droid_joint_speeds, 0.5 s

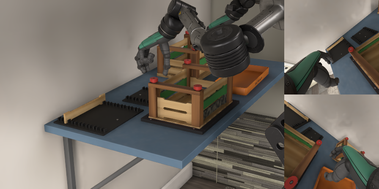R joints 27 58 -40 127 31 -78 56, 433 -205 194, -1 0 -100, 100 -4 -1, 56, tips 15 11 124, 24 80 125, 6 83 125, -10 40 67, -21 39 60. L joints 34 64 -41 126 41 -74 51, 449 228 224, -1 0 -100, -100 2 1, 56, tips 15 -11 124, 24 -80 125, 6 -83 125, -10 -40 66, -21 -39 60. Torso joints 354. Base. Camera -285 1435 667, 51 -79 -35, -84 -54 -3

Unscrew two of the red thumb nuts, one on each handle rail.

[0.33, -0.85, -0.25, -0.55, -0.67, -1.05, 0.97, 0.68, 0.001, 0.017, -0.002, -0.001, -0.012, -0.001, 0.000, -0.010, -0.002, 0.001, -0.001, -0.003, -0.001, -0.001, -0.002, 0.19, -0.08, -0.24, -0.44, 0.78, 0.61, -1.55, 0.67, 0.001, -0.016, -0.002, -0.001, 0.011, -0.001, 0.000, 0.009, -0.002, 0.000, 0.000, -0.002, -0.001, -0.001, -0.003, -0.001, 0.000, 0.000, 0.000]
